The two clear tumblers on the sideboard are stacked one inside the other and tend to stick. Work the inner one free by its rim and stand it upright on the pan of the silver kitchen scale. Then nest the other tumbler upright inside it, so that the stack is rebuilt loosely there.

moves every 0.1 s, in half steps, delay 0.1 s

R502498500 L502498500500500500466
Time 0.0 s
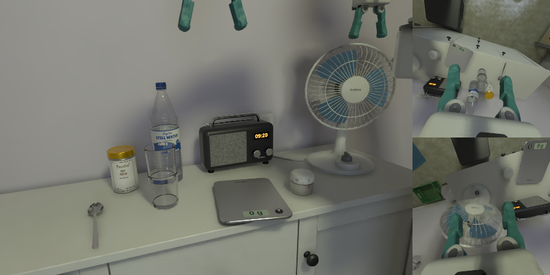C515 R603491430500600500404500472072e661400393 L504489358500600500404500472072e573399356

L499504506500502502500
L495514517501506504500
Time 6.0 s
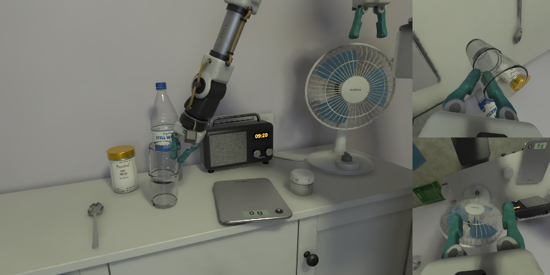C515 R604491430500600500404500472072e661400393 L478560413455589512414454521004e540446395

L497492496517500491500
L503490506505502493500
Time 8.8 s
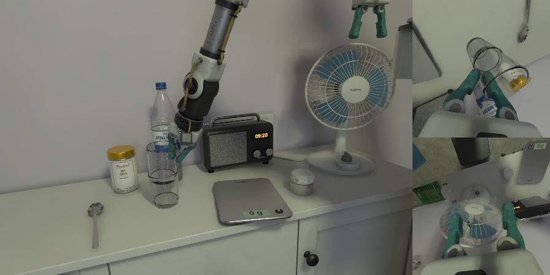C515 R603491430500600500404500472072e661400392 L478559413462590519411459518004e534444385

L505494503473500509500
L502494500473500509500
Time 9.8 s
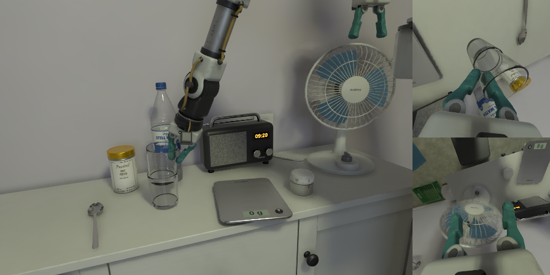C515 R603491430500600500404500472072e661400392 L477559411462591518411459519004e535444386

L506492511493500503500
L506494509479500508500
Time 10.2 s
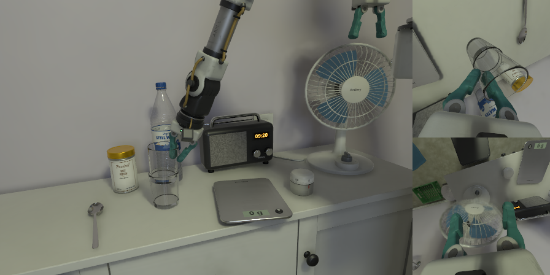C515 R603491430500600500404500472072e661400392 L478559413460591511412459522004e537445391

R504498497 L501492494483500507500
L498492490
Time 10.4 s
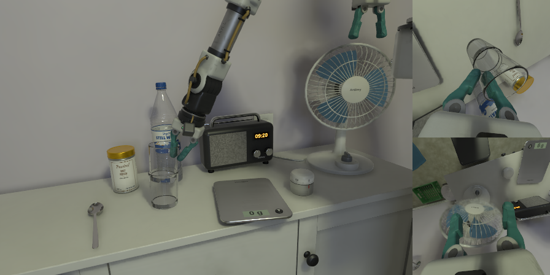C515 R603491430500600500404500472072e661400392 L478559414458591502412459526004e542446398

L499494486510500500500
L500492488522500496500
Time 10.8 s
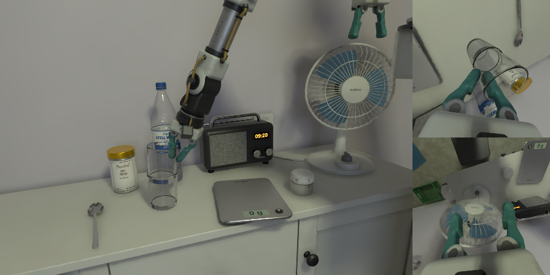C515 R603491430500600500404500472072e661400392 L477559412460591510412459523004e539445394

L505490503504500499500
L503488507494500501500
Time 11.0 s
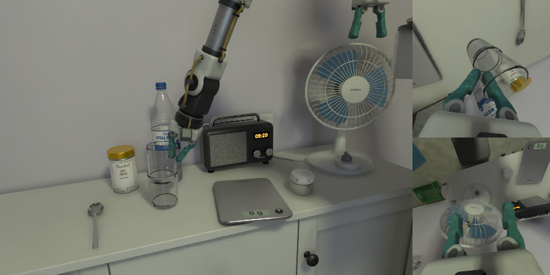C515 R603491430500600500404500472072e661400392 L477558412461591513411459521004e536444389

hold
L502494502496500503500
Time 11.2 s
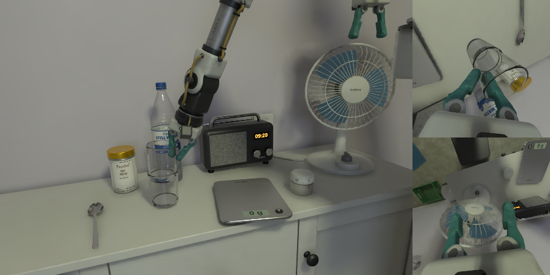C515 R603491430500600500404500472072e661400392 L478558413461592511411460522004e537444390

hold
hold
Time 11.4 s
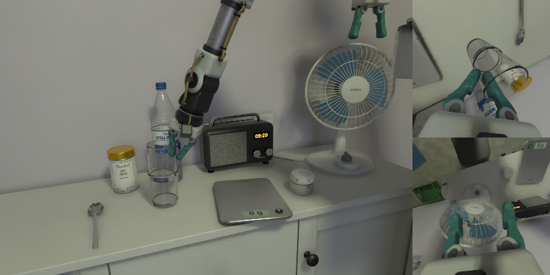C515 R603491430500600500404500472072e661400392 L477558413461592510411460522004e538444391

hold
L504492499
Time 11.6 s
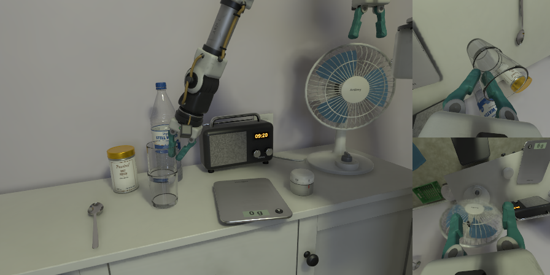C515 R603491430500600500404500472072e661400392 L477558412461592510411460522004e538444392

hold
L504496497506500501500
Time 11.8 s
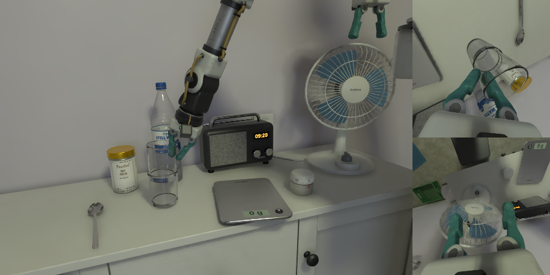C515 R603491430500600500404500472072e661400392 L477558412461592510411460522004e538444392

L502500491518500499500
L500500492522500500500
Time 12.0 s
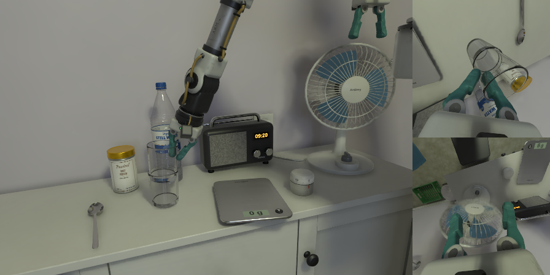C515 R603491430500600500404500472072e661400392 L478558413462592512411460521004e538444391

L502496500
L505496507498500502500
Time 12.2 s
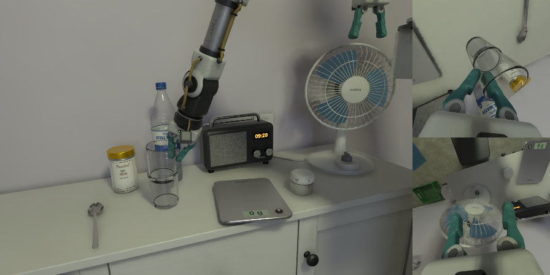C515 R603491430500600500404500472072e661400392 L477559412462590519411459518004e534444385

L506496511483500505500
L506496509473500507500
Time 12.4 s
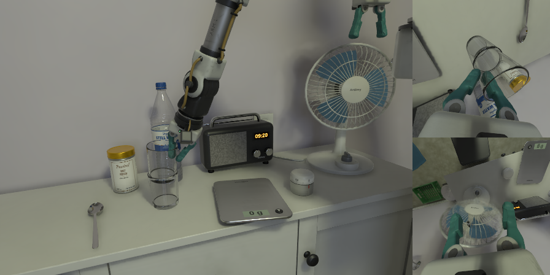C515 R603491430500600500404500472072e661400392 L478559413462591517411459519004e534444385

L505496503471500510500
L502494498477500508500
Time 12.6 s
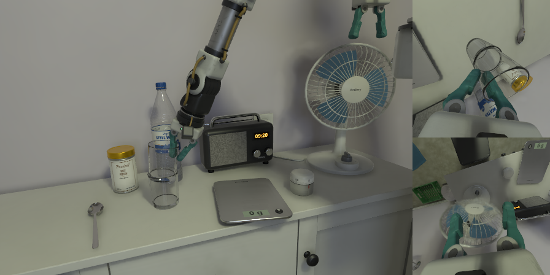C515 R603491430500600500404500472072e661400393 L478559414460591508412459523004e538445393

L500494490487500505500
L499496486502500500500
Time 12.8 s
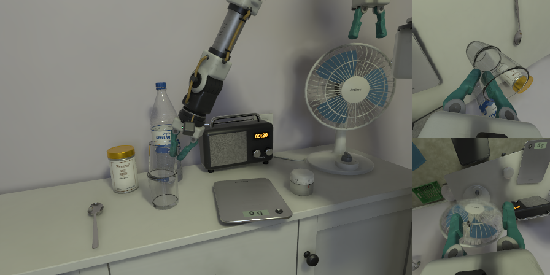C515 R603491431500600500404500472072e661400393 L478558414457590502413458526004e543447399

L501498485516498497500
L500496490526498495500
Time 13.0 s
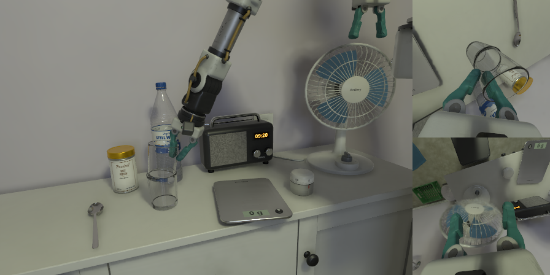C515 R603491430500600500404500472072e661400392 L478559412458591504413459525004e543447398

L501496496529500494500
L502494502526500495500
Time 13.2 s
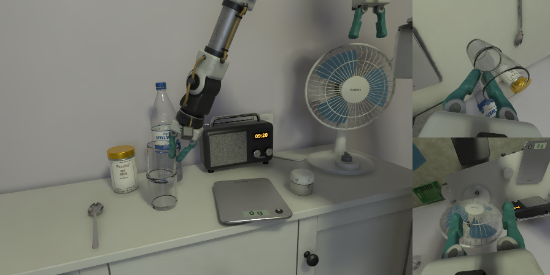C515 R603491430500600500404500472072e661400392 L477559412460591512412458521004e539445393

L505492507
L506492509498500500500
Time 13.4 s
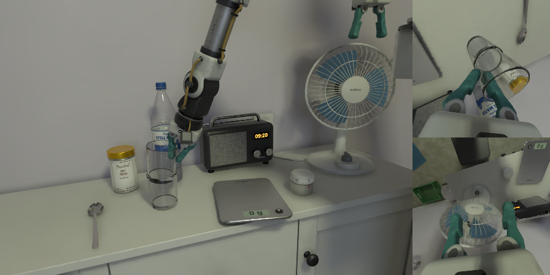C515 R603491430500600500404500472072e661400392 L477559412462590519411458518004e534444386

L506494509485502505500
L505496507475500507500
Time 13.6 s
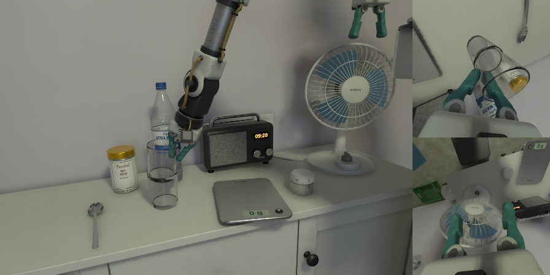C515 R603491430500600500404500472072e661400393 L478558413462591517411459519004e534444386

L505494503471500510500
L502492498475500509500
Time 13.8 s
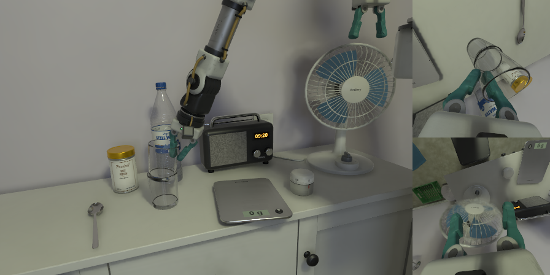C515 R603491430500600500404500472072e661400393 L478558413460591508412459523004e538445392

L500492492
L500492488502500502500
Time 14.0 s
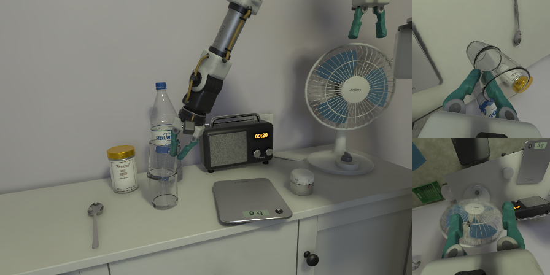C515 R603491431500600500404500472072e661400393 L478558413457590502413459526004e543446399

L499494486516500497500
L500494488522500496500
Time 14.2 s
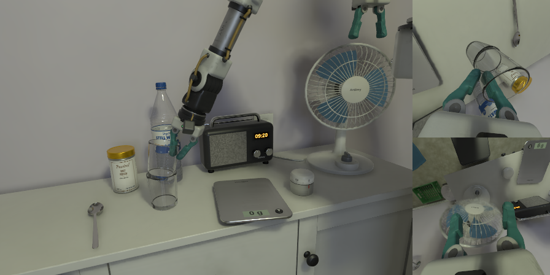C515 R603491430500600500404500472072e661400392 L478558412458591504413458525004e543446399

L501494494521500494500
L502492502
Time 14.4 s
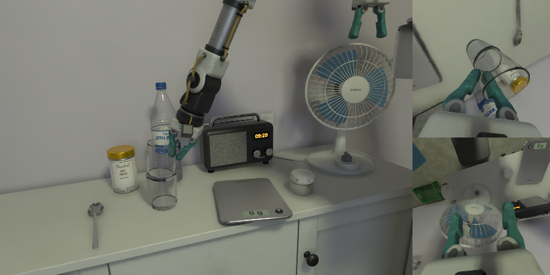C515 R603491430500600500404500472072e661400392 L477558411459591511412458522004e539444393

L503492507498500500500
L503492507492500502500
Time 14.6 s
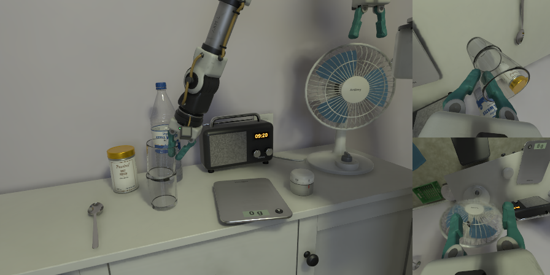C515 R603491430500600500404500472072e661400392 L477557412461591513411459521004e536443389

hold
hold
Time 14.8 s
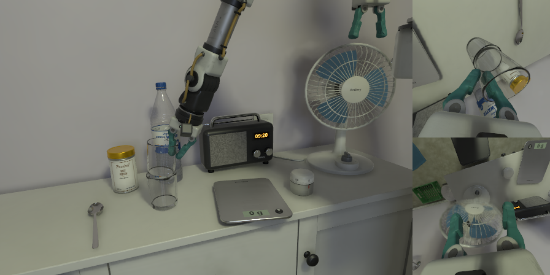C515 R603491430500600500404500472072e661400393 L478557413461591510411459522004e538443391

hold
L502482498500500498500
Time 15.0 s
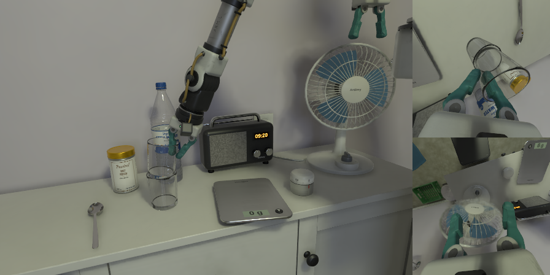C515 R603491430500600500404500472072e661400393 L478557413461591510411459522004e538443392

L500466498499500494500
L498446498500500490500
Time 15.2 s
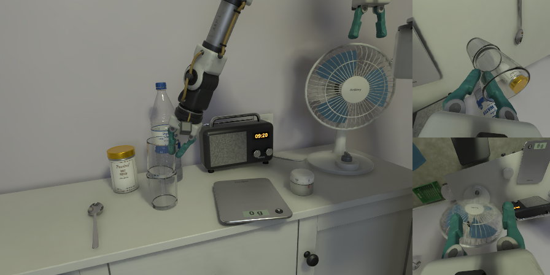C515 R603491430500600500404500472072e661400392 L477555412462592510411461522004e538443391

L498434498501500485500e495462464
L510430500501500484500
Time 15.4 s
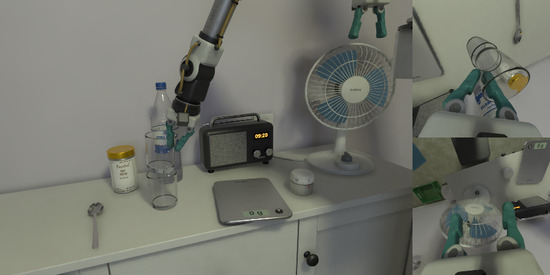C515 R603491430500600500404500472072e661400392 L477550413466593510409464522004e538440388

L531440500499500486500
L565466502500500492500
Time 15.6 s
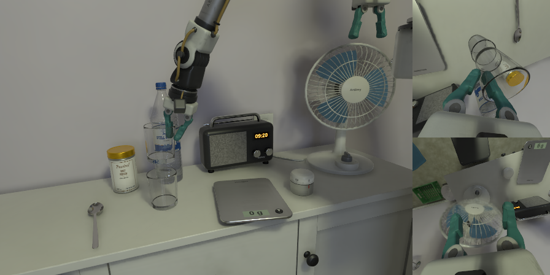C515 R603491430500600500404500472072e661400392 L478544413471595510407470522004e538435385

L596494504
L617514504
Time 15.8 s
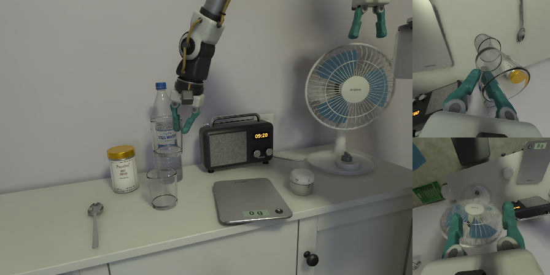C515 R603491430500600500404500472072e661400393 L485541413474596510407472522004e541430384

L621522503
L618532502
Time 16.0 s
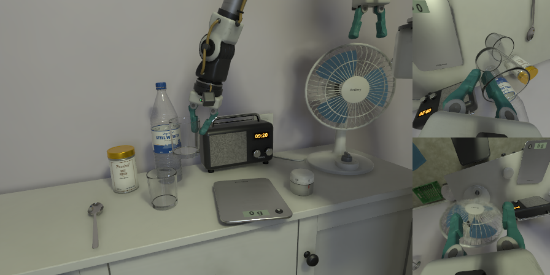C515 R603491430500600500404500472072e661400393 L496543413474596510407472522004e545427387

L616538500
L612544501
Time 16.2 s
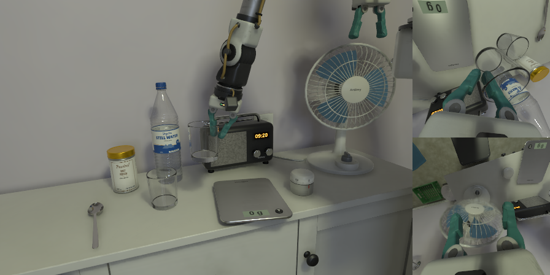C515 R603491430500600500404500472072e661400393 L508547414474596510407472522004e550426392

L606548500
L590552501
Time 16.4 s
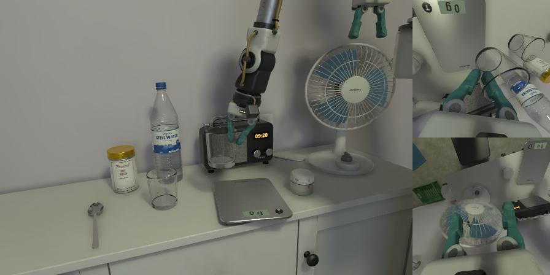C515 R603491430500600500404500472072e661400393 L519552414474596510407472522004e554427397

L571558501
L547562499
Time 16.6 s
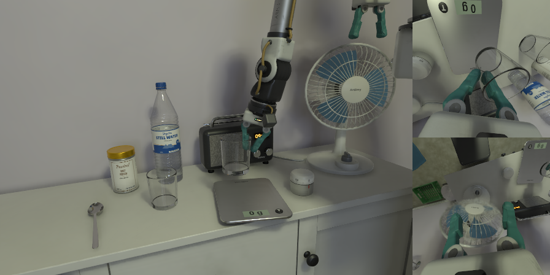C515 R603491430500600500404500472072e661400393 L527557414474596510407472522004e558430403

L528560499
L514546499500500500500
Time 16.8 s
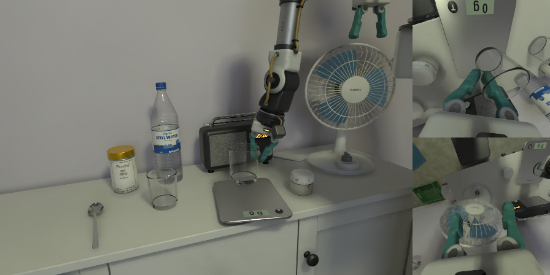C515 R604491430500600500404500472072e661400393 L531564414474596510407472522004e559436407

L508530498
hold
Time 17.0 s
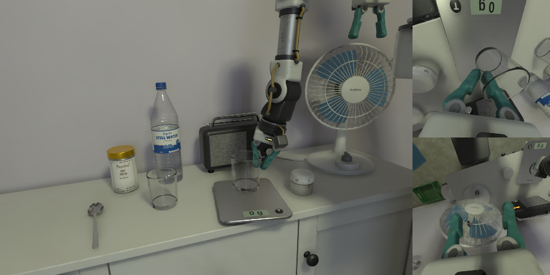C515 R603491430500600500404500472072e661400393 L532569414474596510406473522004e559441409

hold
hold
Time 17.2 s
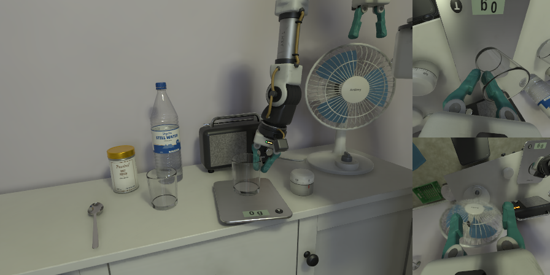C515 R603491430500600500404500472072e661400393 L532570414474596510406473522004e558443410

hold
L502498500
L502500500500500500500
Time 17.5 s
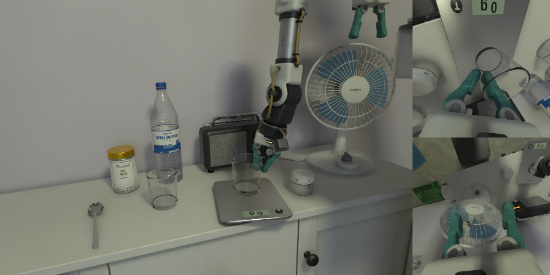C515 R603491430500600500404500472072e661400393 L532570414474596510406473522004e558443410

L502502498502500498500
L500504498
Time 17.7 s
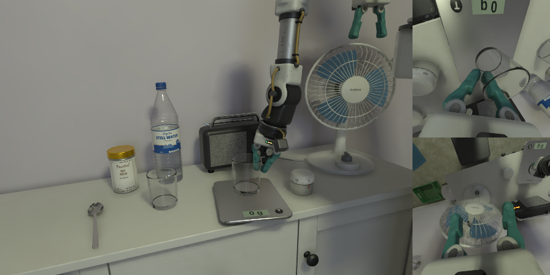C515 R603491430500600500404500472072e661400393 L532571414474596510406473522004e558443410

hold
L502500498
